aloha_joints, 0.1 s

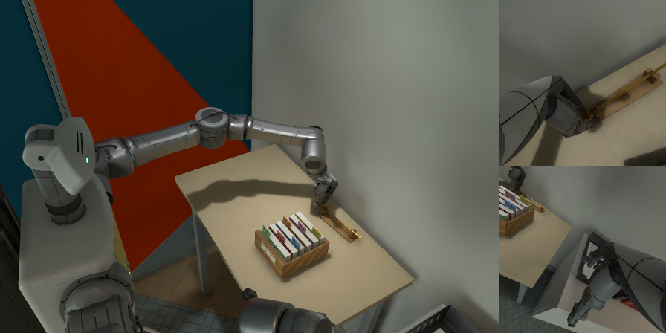R joints 2 99 13 130 -100 68 -134, 443 -360 194, 0 0 -100, 100 0 0, 104, tips 9 -10 133, 25 112 135, 7 113 135, -11 113 131. L joints 83 34 -80 47 -102 67 -133, 795 131 40, -25 -6 -97, -94 -23 25, 5, tips 16 -35 134, 17 -64 135, 7 -48 73, -11 -44 65. Torso joints 615. Base. Camera 176 -664 995, 31 71 -63, 92 -39 1
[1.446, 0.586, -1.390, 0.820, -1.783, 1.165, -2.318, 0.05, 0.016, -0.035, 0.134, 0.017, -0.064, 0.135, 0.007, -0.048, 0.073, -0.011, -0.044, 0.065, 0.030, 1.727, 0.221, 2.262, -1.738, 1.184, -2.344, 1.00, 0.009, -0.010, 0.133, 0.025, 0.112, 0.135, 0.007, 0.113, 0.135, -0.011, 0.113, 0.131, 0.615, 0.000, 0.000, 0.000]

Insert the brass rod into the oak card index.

[1.461, 0.595, -1.387, 0.827, -1.776, 1.180, -2.320, 0.00, 0.018, -0.052, 0.128, 0.019, -0.048, 0.129, 0.007, -0.048, 0.071, -0.011, -0.045, 0.063, 0.028, 1.726, 0.224, 2.263, -1.738, 1.185, -2.344, 1.00, 0.009, -0.010, 0.133, 0.025, 0.112, 0.135, 0.007, 0.113, 0.135, -0.011, 0.113, 0.131, 0.615, 0.000, 0.000, 0.000]
